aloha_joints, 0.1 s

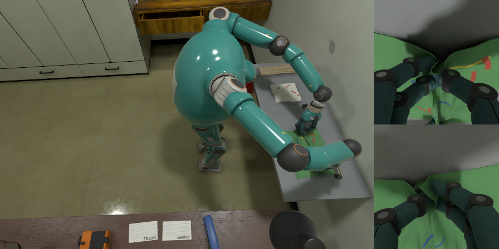R joints 69 81 -78 87 -85 71 19, 454 -449 856, -3 0 -100, -100 -3 3, 0, tips 0 -10 146, 12 1 146, -12 1 147. L joints 102 -8 -99 36 -57 58 57, 447 -247 857, -6 -31 -95, 100 2 -7, 0, tips 0 3 144, 12 -9 145, -12 3 144. Torso joints 482. Base. Camera -124 -782 1840, -3 53 -85, 100 -2 -5
[1.785, -0.135, -1.726, 0.635, -0.997, 1.016, 1.002, 0.00, 0.000, 0.003, 0.144, 0.012, -0.009, 0.145, -0.012, 0.003, 0.144, 1.209, 1.416, -1.358, 1.520, -1.481, 1.232, 0.328, 0.00, 0.000, -0.010, 0.146, 0.012, 0.001, 0.146, -0.012, 0.001, 0.147, 0.482, 0.000, 0.000, 0.000]

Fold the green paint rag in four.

[1.804, -0.121, -1.714, 0.650, -0.989, 1.033, 1.002, 0.00, 0.000, -0.004, 0.141, 0.012, -0.004, 0.144, -0.012, 0.005, 0.143, 1.224, 1.428, -1.350, 1.526, -1.468, 1.260, 0.327, 0.00, 0.000, 0.013, 0.133, 0.012, -0.015, 0.137, -0.012, -0.017, 0.137, 0.483, 0.000, 0.000, 0.000]
